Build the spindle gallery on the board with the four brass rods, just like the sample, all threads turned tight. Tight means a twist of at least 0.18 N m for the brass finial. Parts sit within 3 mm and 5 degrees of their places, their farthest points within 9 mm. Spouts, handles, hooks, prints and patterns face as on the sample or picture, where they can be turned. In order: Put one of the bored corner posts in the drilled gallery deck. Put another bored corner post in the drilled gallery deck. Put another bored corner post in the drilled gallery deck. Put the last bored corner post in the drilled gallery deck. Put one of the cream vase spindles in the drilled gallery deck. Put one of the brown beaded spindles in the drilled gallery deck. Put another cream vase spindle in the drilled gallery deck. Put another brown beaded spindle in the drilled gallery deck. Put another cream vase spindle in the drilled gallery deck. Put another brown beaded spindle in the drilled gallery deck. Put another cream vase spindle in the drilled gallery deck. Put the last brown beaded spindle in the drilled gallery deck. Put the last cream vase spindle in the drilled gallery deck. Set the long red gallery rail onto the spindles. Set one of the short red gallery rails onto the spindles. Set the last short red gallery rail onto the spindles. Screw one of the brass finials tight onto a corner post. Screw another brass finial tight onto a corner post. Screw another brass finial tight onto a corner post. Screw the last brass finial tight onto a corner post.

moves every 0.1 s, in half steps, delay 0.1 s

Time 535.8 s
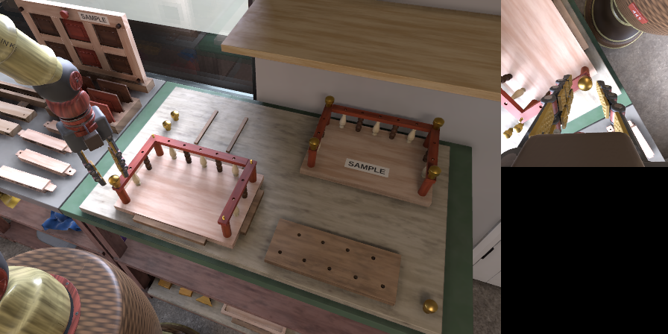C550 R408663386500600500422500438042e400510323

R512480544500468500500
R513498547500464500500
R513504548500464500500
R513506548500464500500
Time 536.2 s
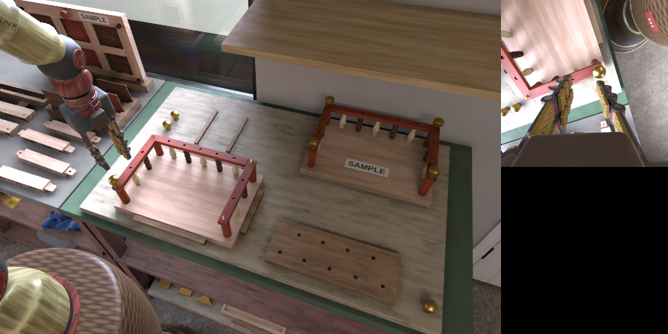C550 R410658393500600500435500424042e401510327

R513506548500464500500
R513506548502464501500
R513506548503462499500
R514506549503462499500
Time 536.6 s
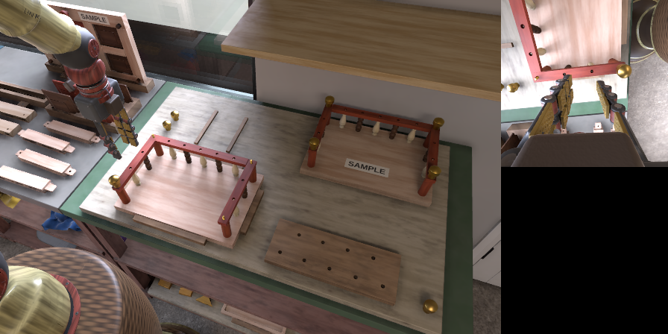C550 R413660406500600499461499408042e402514336

R513506548500464500500
R513506547500464500500
R513508547502464501500
R513506548502464501500
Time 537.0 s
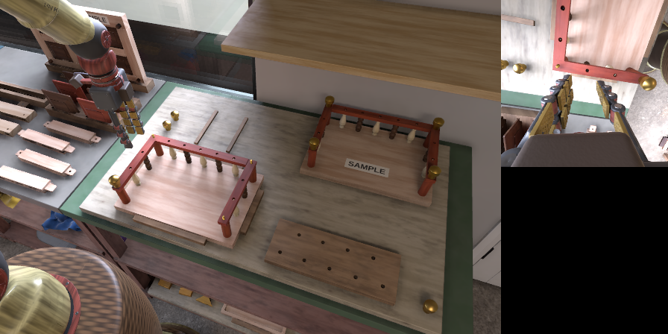C550 R415662417500600499488499401042e404518345

R513506548503464499500
R514506549503464499500
R513506548502464501500
R513506548500462500500
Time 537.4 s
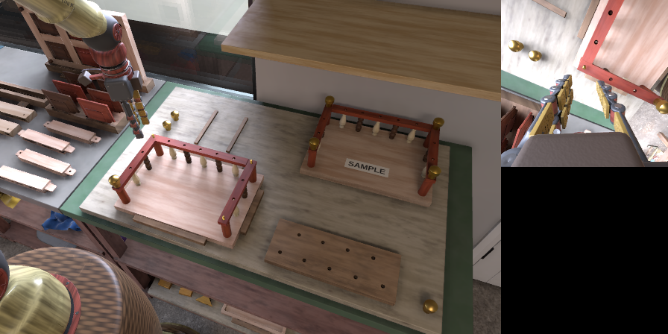C550 R418664427500600499512499401042e406522353

R513508547501462498500
R513506548503464499500
R513504548502464501500
R513506548502464501500
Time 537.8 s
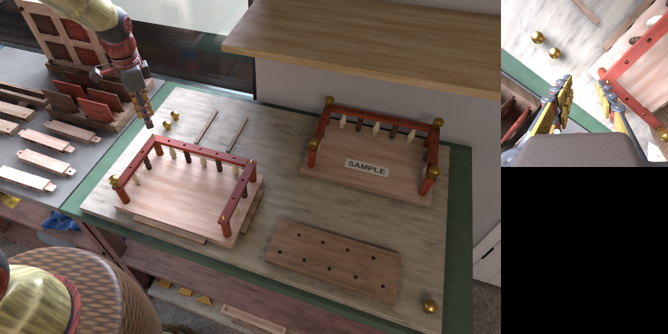C550 R420667439500600499542499409042e407528361

R513510548500464500500
R513514548501464498500
R513520548503464499500
R510534543502466501500
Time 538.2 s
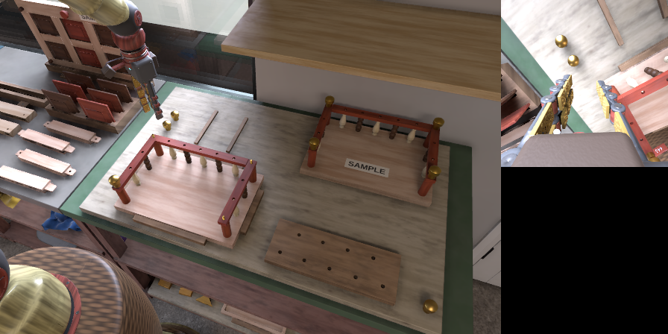C550 R423669450500600499565499424042e409534370

R510548534502472501500
R508552523502482501500
R504542510503492499500
R502524501
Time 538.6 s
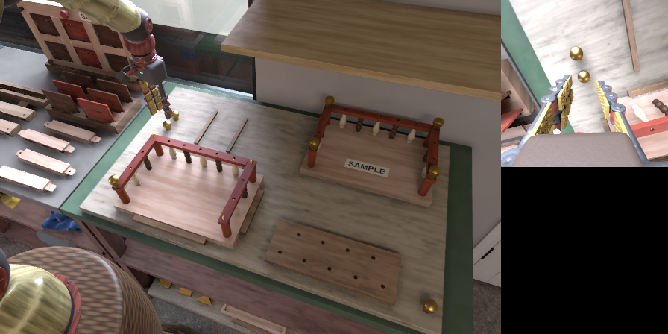C550 R425679458500600499579500439042e411543378

hold
hold
hold
hold
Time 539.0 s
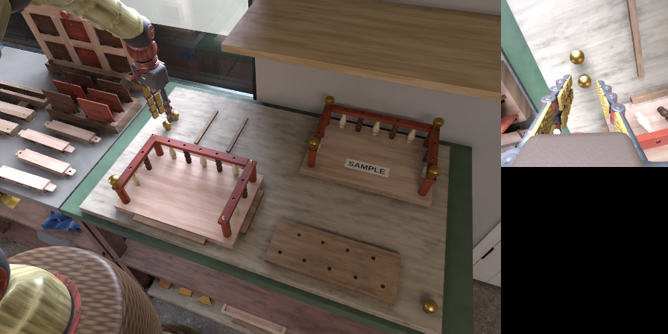C550 R425683459500600500580500440042e411545379

R499510497
R500522496
R500534496
R501534498500500500472
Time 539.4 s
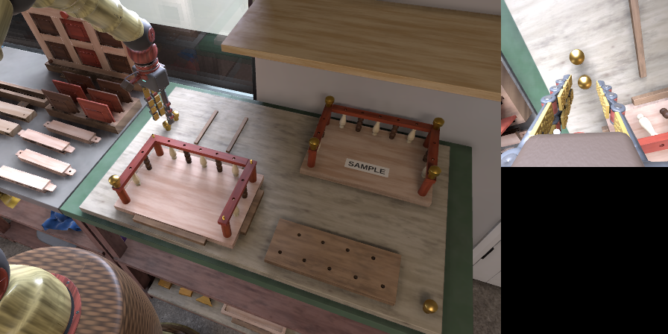C550 R425686459500600500580500440042e411547380

R501528498
R501518498
R501506498
hold
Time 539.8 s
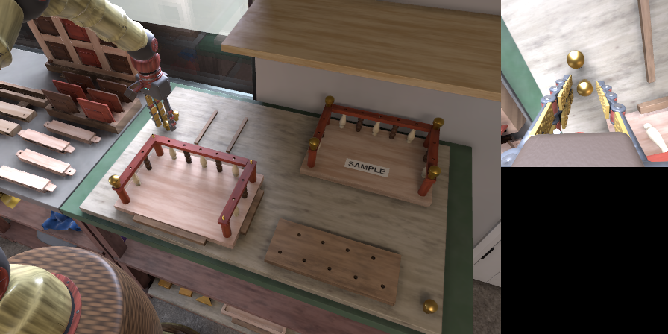C550 R425692459500600500580499440042e412551383

hold
hold
hold
hold
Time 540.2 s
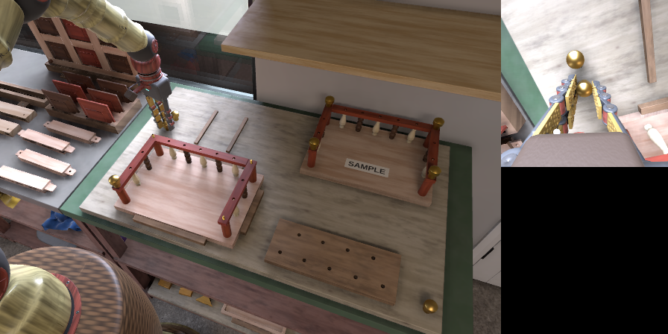C550 R425693459500600500580500440025e412551383

R501494498
R502488496500498500500
R500470494500496500500
R500454489500492500500
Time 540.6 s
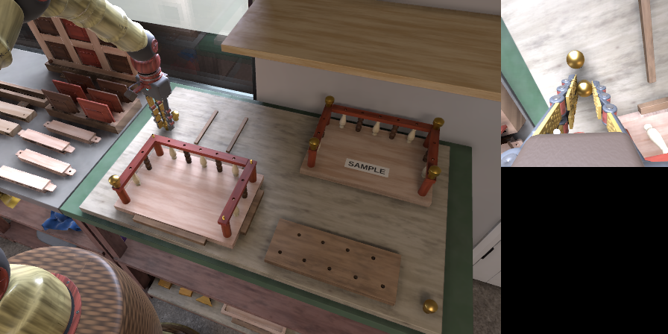C550 R425692459500600500580499440024e411550382

R500446478500480500500
R500450468500470500500
R499456461499466502500
R499464461499462502500
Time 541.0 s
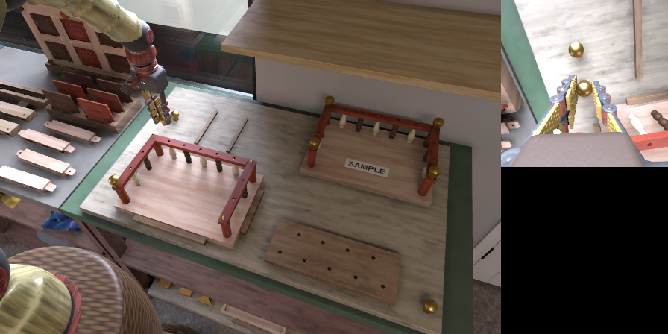C550 R425682455501600500588500452024e411543377

R499468461500462500500
R499468461498462499500
R500466459498462499500
R500466459500462500500
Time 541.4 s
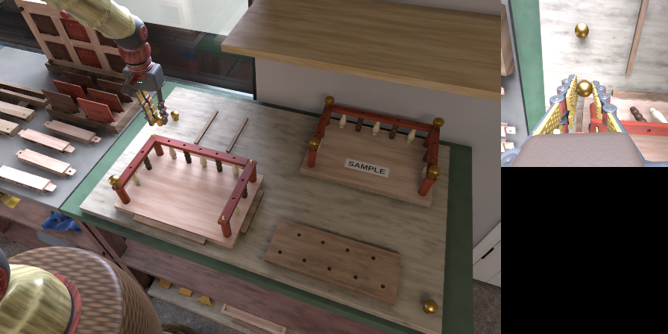C550 R425676447500600501597500475024e410535369

R500466459500462500500
R499466461498462499500
R501468461498462499500
R499470461498464499500
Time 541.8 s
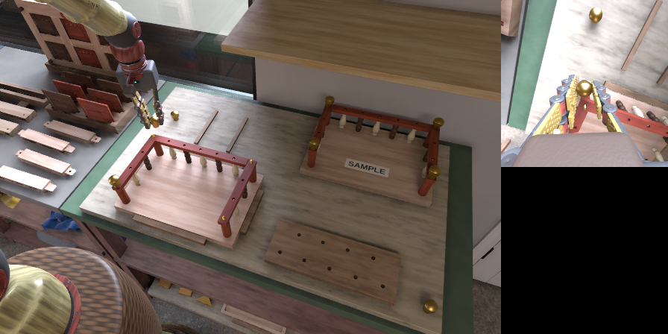C550 R424669438500600500600500508024e409528361

R500470463500466500500
R498472467500468500500
R500478474499476502500
R501486483497486501500
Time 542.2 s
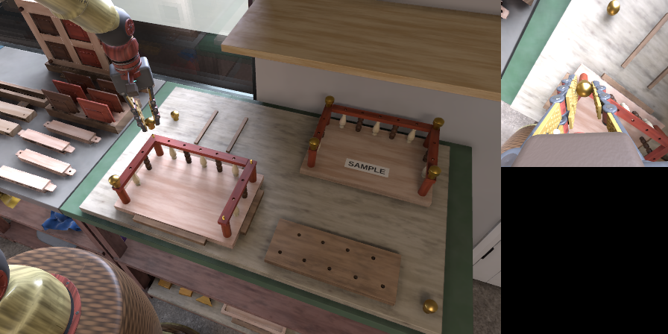C550 R424663430500600501594499533024e408523354

R501492492498494499500
hold
hold
hold
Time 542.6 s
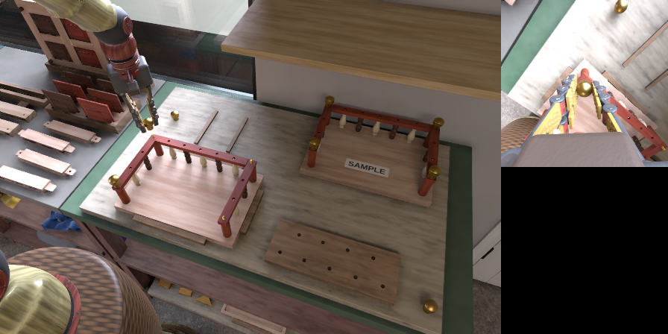C550 R424662428500600500592500539024e408522352

hold
R499494497
hold
R501496498
hold
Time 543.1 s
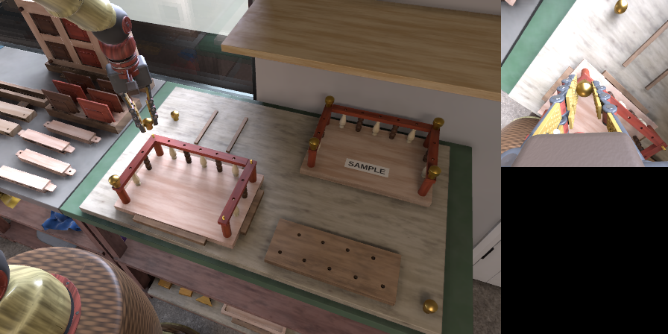C550 R424661428500600500592500539024e408521352

hold
R503510493
R505522489
R504522491
R503514497
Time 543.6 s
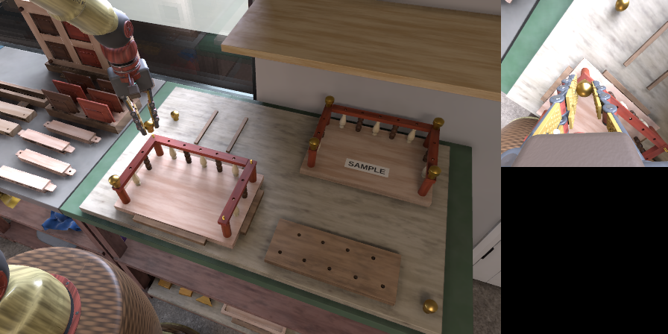C550 R424664427500600499592500539024e408523353

R501510498
R502510496
R502510496
R501508498
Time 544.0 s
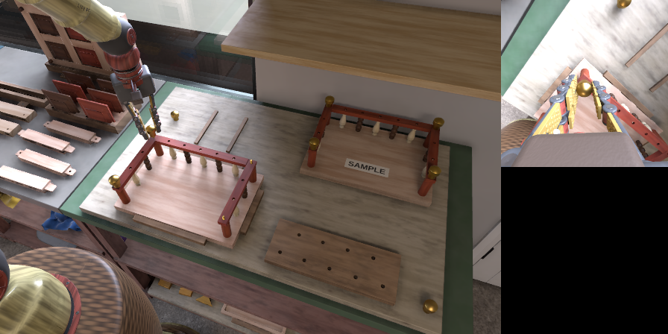C550 R424668427500600500592500539024e409524355

hold
hold
R501502498502542501500
R501502498502586501500
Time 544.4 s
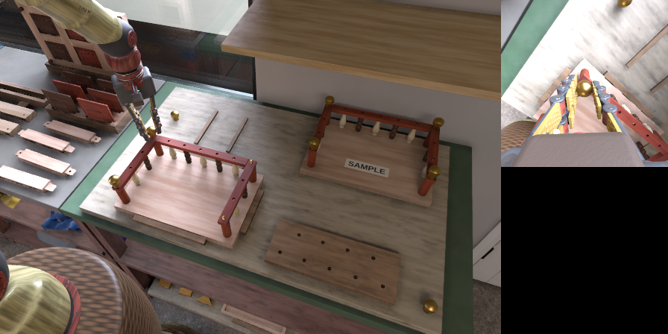C550 R424669427500600500592500539024e409525355

R501502498502606501500
R501502498502606501500
R501502498502606501500
R501502498502608501500
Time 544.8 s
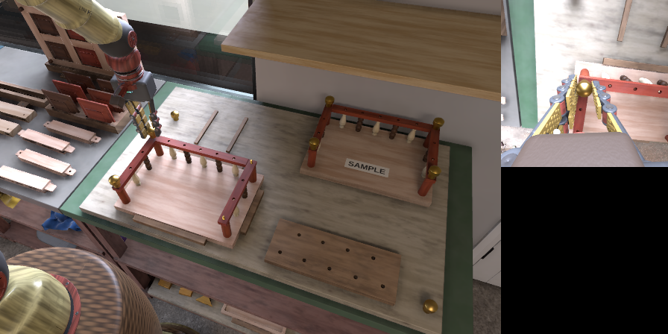C550 R424669427500600500596500471024e409525355

R501502498502608501500
R501502498502606501500
R501502498502606501500
R501502498502608501500
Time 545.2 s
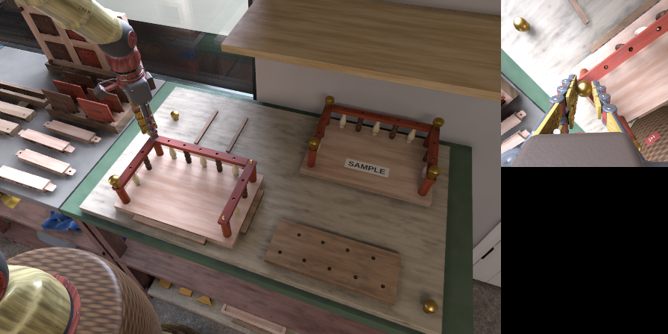C550 R424669427500600500555500417024e409525355

R501502498502608501500
R501502498502606501500
R501502498502606501500
R501502498502606501500
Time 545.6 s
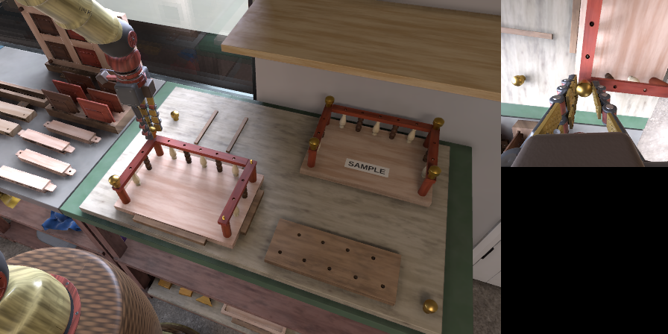C550 R424669427500600500470500405024e409525355

R501502498502608501500
R501502498500608500511
R501502498500606500500
R501502498502600501500
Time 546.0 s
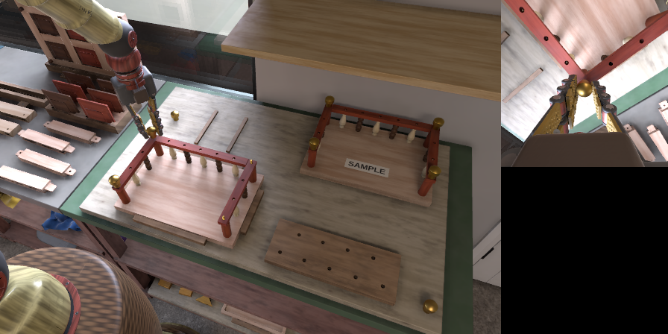C550 R424669427500600499416500446024e409525355

R501502498502564501500
hold
hold
hold
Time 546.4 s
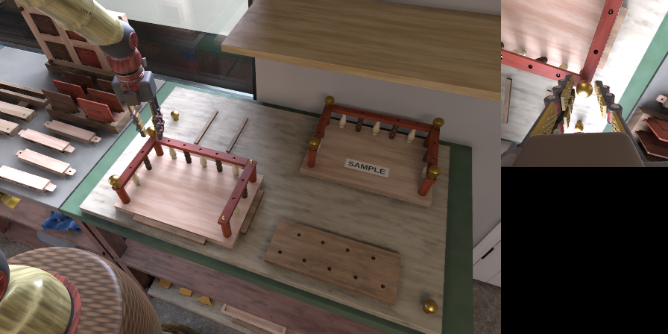C550 R424670427500600500400500500035e409525355

hold
hold
hold
R501496498500454500500
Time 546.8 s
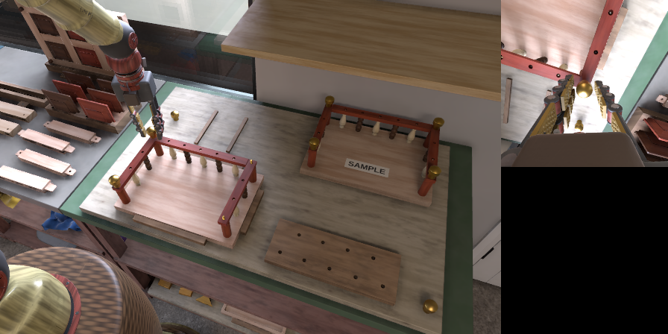C550 R424669427500600500400500499035e409525355

R501496498500408500500
R501496498501390498500
R502498496501390498500
R500498496500388500500
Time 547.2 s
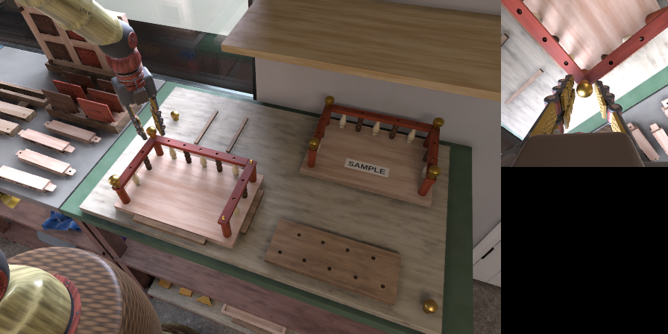C550 R424669427500600500414500448035e409525355

R501496498500388500500
R501496498500388500500
R501496498500388500500
R501498498500388500500
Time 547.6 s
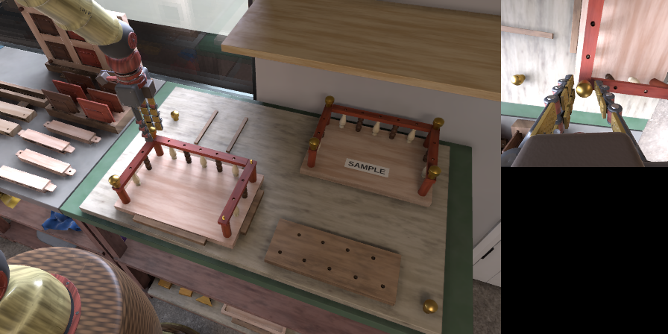C550 R424669427500600500491500400035e409525355

R501498498500388500500
R501498498500388500500
R501496498500390500500
R501496498501390498500
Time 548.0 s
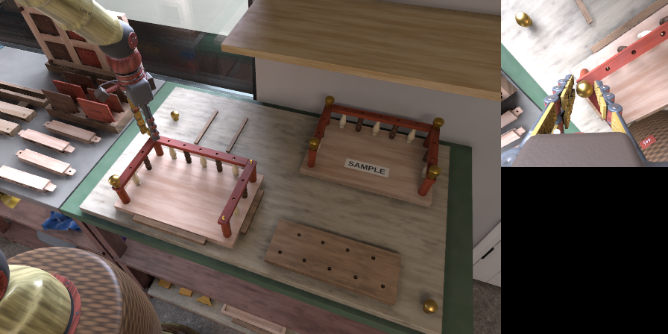C550 R424669427500600500568500427035e409525355

R501496498501388498500
R501498498500388500500
R501498498500388500500
R501496498500388500500
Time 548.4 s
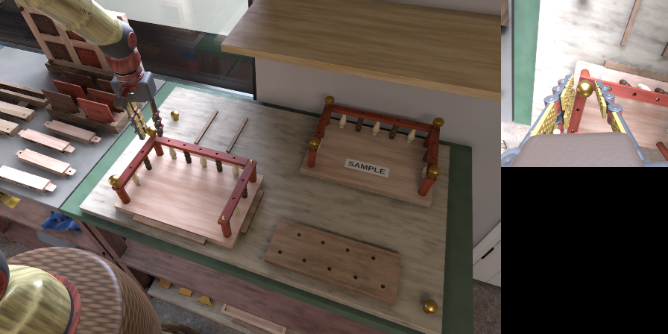C550 R424669427500600500600500501035e409525355

R501496498500388500500
R501496498500388500500
R502498496500388500500
R501498498501388498500
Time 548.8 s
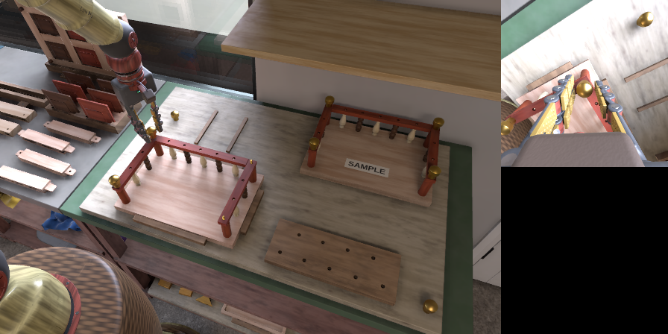C550 R424669427500600500566500575035e409525355

R501498498501390498500
R499496497500390500500
R501496498500388500500
R501496498500388500500
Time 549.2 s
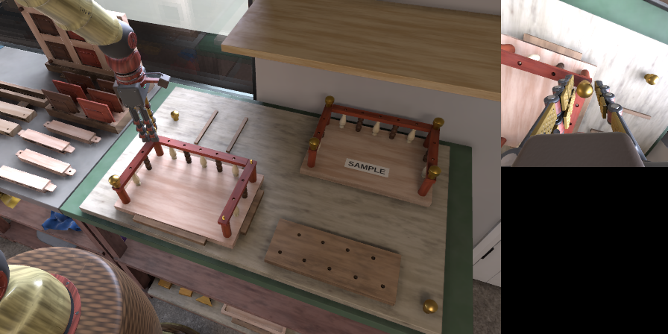C550 R424669427500600500489500599035e409525355

R501496498500388500500
R501498498500388500500
R501498498500396500479
R501498498500434500500
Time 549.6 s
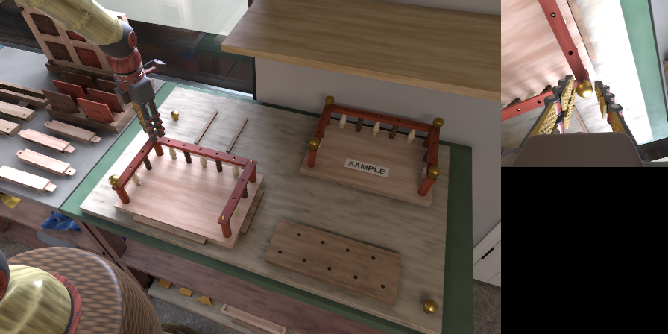C550 R424669427500600500419500559035e409525355

R501496498502474501500
R500496496502494501500
hold
R501496498
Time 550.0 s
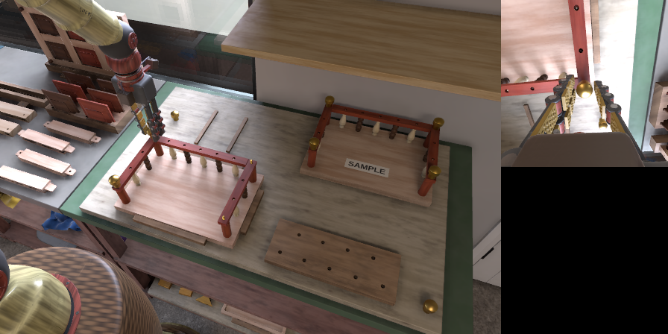C550 R424669427500600500409500541030e409525355

hold
hold
R503496499500500500500
hold
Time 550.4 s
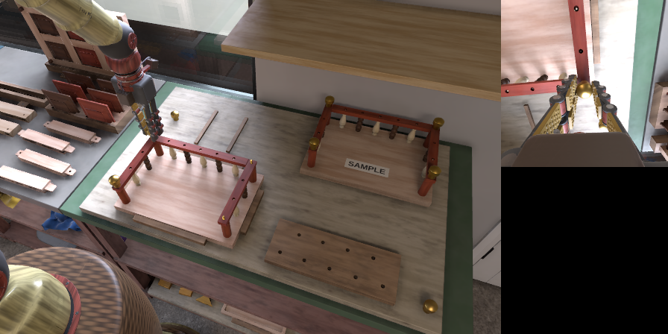C550 R424669427500600500409500541024e409525355

hold
R503496499500546500500
R503496499500592500500
R503496499500612500500
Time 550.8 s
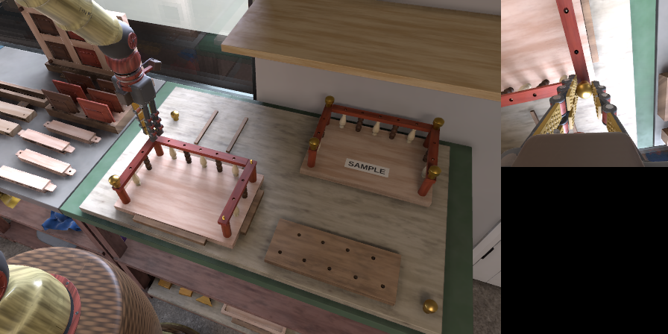C550 R424669427500600500420500561024e409525355

R503496499500614500500
R503496499500614500500
R503496499500612500500
R503496497500612500500
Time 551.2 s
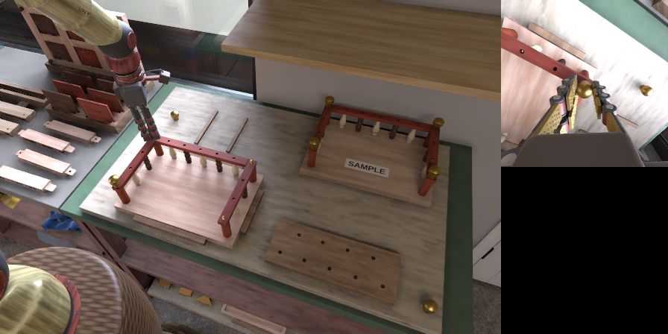C550 R424669427500600500481500598024e409525355

R503496497502614501500
R503496497502614501500
R502496496501614503500
R502496496502614501500
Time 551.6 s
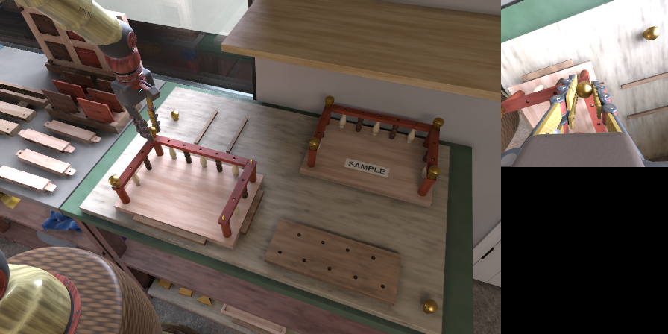C550 R424669427500600500568500573024e409525355

R502496496500614500500
R502496496500612500500
R502496496500612500500
R500496496500612500500
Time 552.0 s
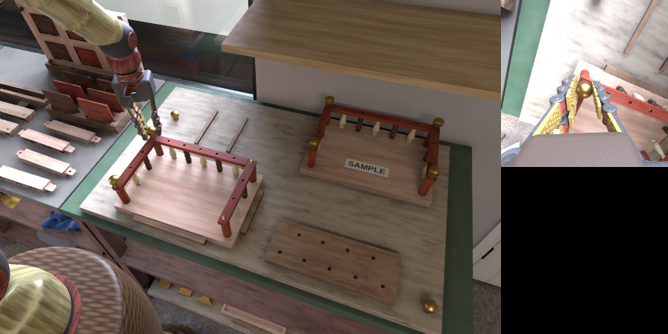C550 R424669427500600500600500498024e409525355

R500496496500612500500
R500496496502612501500
R500496496502612501500
R500496496499612502500
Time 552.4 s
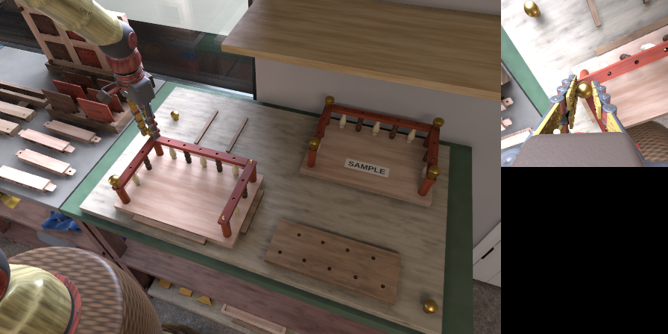C550 R425670427501600500565500424024e409525355

R499496497499612502500
R499496497502612501500
R499496497502612501500
R499496497502612501500
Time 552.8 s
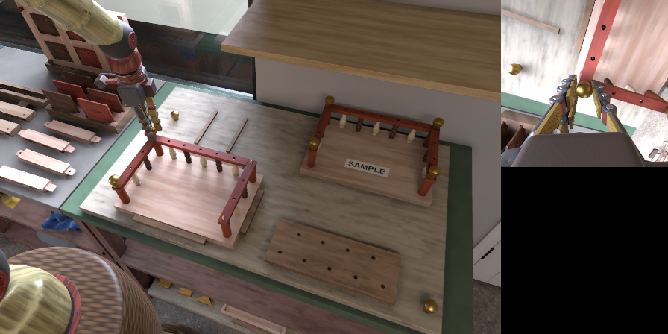C550 R425670427501600499488500401024e409525355

R498496499502612501500
R498496499502614501500
R498496499502614501511
R500494500502612501500
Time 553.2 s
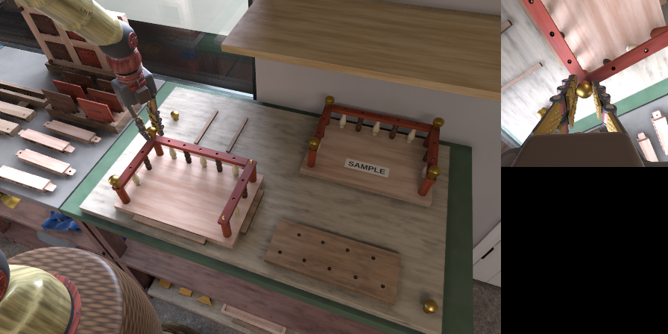C550 R425670427500600499424500435024e409525355

R500494500502604501500
R500496500502566501500
hold
hold
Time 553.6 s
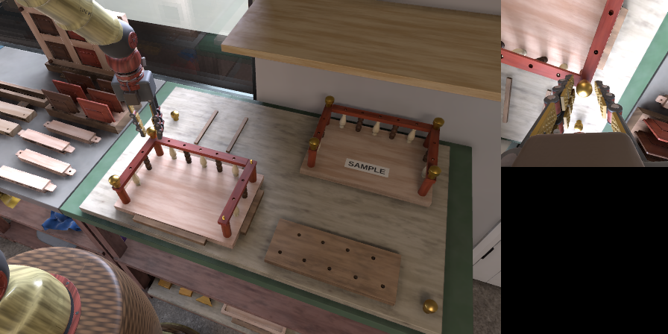C550 R424669427500600500400500500035e409525355

R502496496500500500500
hold
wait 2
R501498498500454500500
R501498498500406500500
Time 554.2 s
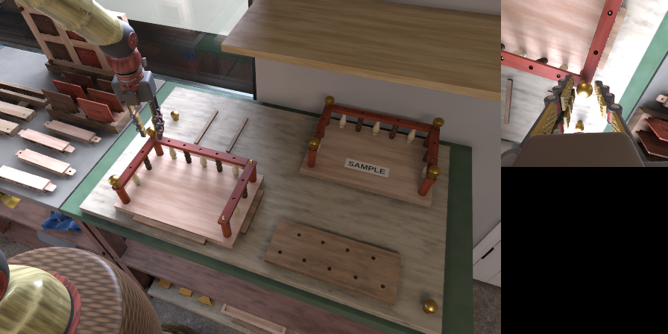C550 R424669427500600500400500500035e409525355

R501496498500388500500
R501496498500388500500
R501496498501388498500
R499498497500388500500
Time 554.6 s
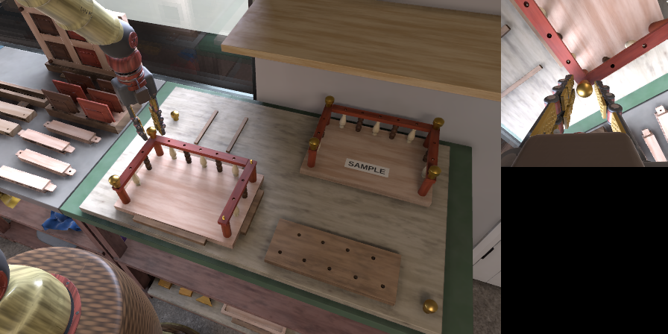C550 R424669427500600500427500432035e409525355

R499498497500390500500
R501496498500390500500
R501496498500388500500
R501496498500388500500
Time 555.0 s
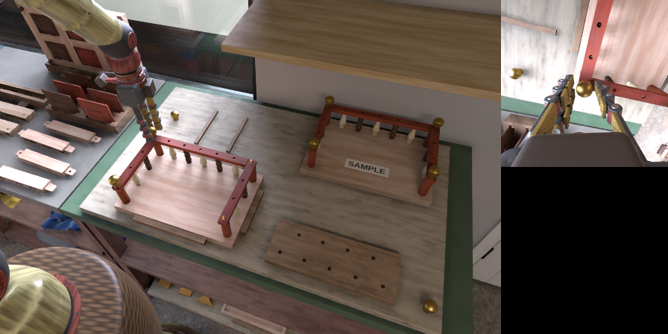C550 R424669427500600500501500400035e409525355

R501498498500388500500
R501498498500388500500
R501498498500388500500
R502496496500388500500
